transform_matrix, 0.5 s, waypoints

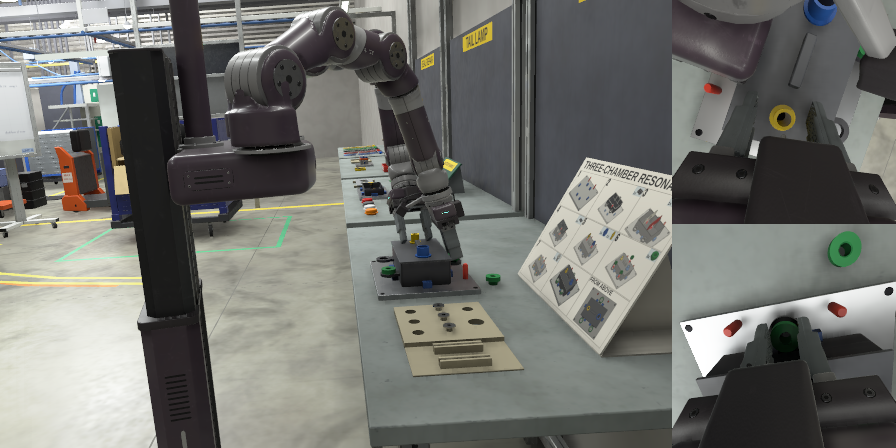R 488 60 60, 24 -7 -97, -21 -98 1, 30. L 422 135 88, -2 -54 -84, -100 4 0, 53. Base. Camera -23 -1097 410, 19 96 -21, 98 -21 -7
right matrix: 0.946 -0.213 0.245 0.488 -0.203 -0.977 -0.065 0.060 0.253 0.012 -0.967 0.060; gripper: 0.030
left matrix: -0.033 -0.999 -0.022 0.422 -0.841 0.039 -0.539 0.135 0.540 0.001 -0.842 0.088; gripper: 0.053
base: 0.000 0.000 0.000

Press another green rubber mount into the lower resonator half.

right matrix: 0.946 -0.213 0.244 0.490 -0.203 -0.977 -0.066 0.060 0.252 0.013 -0.968 0.049; gripper: 0.018
left matrix: -0.030 -0.999 -0.024 0.422 -0.846 0.038 -0.533 0.135 0.533 0.004 -0.846 0.083
